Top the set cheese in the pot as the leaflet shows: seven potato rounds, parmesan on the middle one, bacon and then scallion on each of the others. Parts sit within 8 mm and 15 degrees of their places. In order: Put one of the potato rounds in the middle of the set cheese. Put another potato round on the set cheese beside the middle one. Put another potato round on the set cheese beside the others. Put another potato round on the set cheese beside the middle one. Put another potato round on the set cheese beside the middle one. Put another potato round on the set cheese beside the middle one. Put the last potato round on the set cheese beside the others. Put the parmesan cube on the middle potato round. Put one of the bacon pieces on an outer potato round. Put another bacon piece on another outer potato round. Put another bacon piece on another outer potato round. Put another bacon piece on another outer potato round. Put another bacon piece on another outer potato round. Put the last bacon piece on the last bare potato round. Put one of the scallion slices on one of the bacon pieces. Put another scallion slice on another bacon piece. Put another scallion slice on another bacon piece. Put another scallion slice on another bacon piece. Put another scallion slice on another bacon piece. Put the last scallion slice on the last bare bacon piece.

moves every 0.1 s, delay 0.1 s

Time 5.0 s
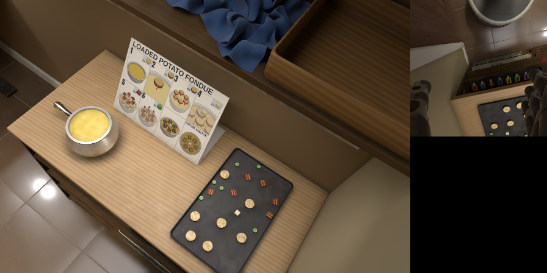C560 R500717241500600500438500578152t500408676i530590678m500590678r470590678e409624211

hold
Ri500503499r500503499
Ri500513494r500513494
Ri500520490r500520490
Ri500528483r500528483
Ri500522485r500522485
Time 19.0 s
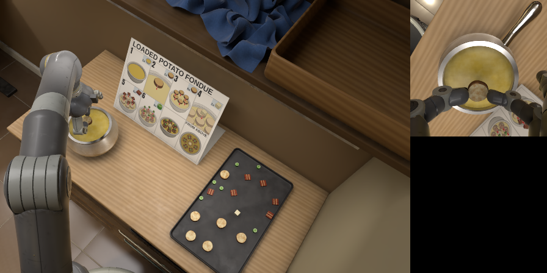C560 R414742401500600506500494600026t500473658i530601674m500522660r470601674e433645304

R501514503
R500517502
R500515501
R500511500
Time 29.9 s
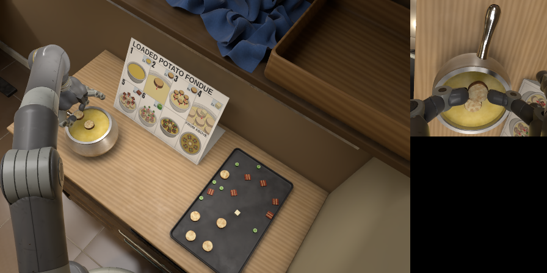C560 R405745408502600505542494591027t500473658i530600673m500523660r470601673e426651311

R500510500
R500507500
R501505500
hold
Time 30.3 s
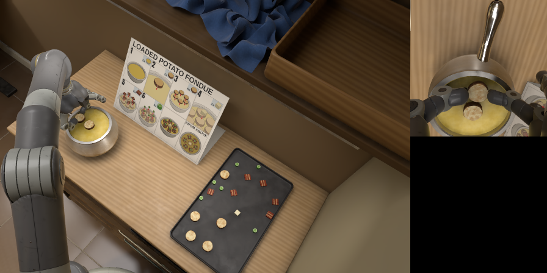C560 R405750408502600505542494591027t500473658i530600673m500523660r470601673e426653312

hold
R500500500
hold
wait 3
R500501500
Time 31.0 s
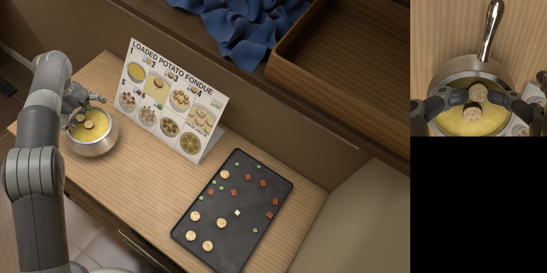C560 R405751408502600505542494591027t500473658i530600673m500523660r470601673e426653312

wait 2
Rt500502499m500496499
Rt500501500m500499500
Rt500499500m500501500
Rt500497500m500502500
Rm500503500
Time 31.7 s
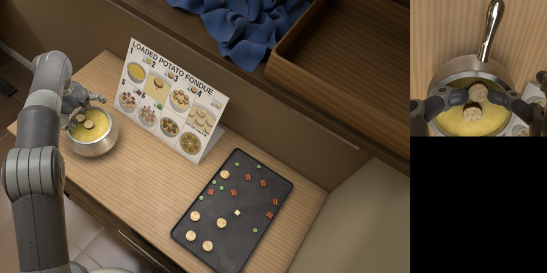C560 R405751408502600505542494591027t500473657i530600673m500523660r470601673e426653313

Rm500502500
R500498499t500499500i500507496m500502500r500507496
R502491498i500514492r500514491
R506482496t500500501i500515491r500518488
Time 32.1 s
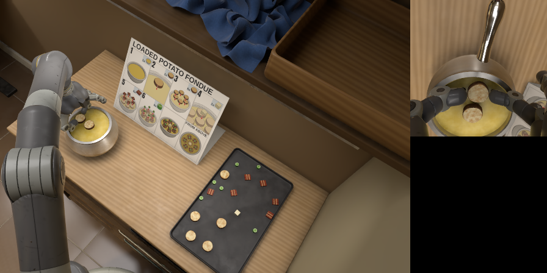C560 R405751408502600505542494591032t500471657i530601673m500526660r470602673e426653312

R517476489500502500500i500513491r500515489
R530475482499503500500i500511492r500510493
R541480474499504500500t500501500i500509493r500506495
R547488470500506500500r500503497
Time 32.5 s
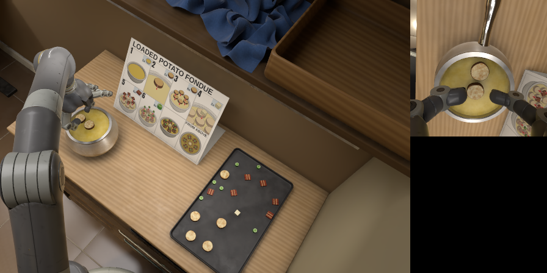C560 R413742403503600505544494590033t500471658i530619662m500527660r470621660e429646306

R550494467500506500500
R551498467499506500500r500505496
R551501468499506500500i500501499r500505496
R551503468499506500500
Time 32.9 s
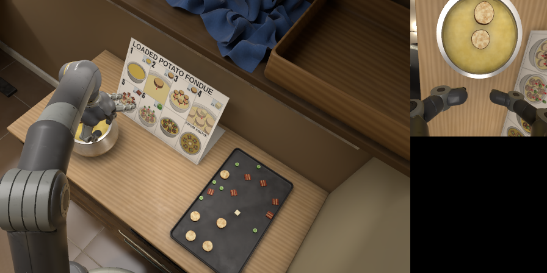C560 R431738391503600506551494586032t500471658i530624658m500527660r470619662e437636292

R551505467499506500500
R551506467499506500500
R550507468499506500500
R551508468499506500500
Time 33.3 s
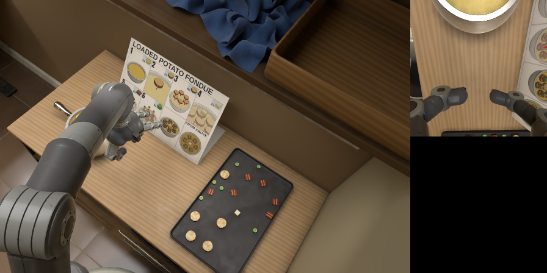C560 R457741374503600505559495580032t500471658i530625657m500527660r470624657e442630282

R550509468500506500500
R550510468500506499500
R550511468500506499500
R550512468499506500500
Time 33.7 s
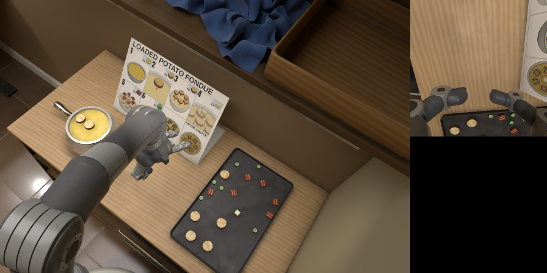C560 R479745359503600504567495574032t500471658i530625657m500527660r470624657e447628275

R550512468499506500500
R550513469500506499500
R549515468500506500500
R549515468500506500500e515505503
